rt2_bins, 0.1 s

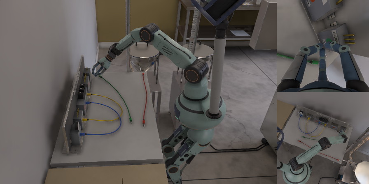R 622 -358 914, 66 16 -73, 54 -78 32, 8, tips 0 -9 148, 13 8 147, -11 5 147. Base. Camera 437 1266 1856, -7 -82 -57, -100 7 2

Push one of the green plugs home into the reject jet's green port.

0 128 128 128 128 128 128 242 128 128 128 128 128 128 128 128 128 128 128 128
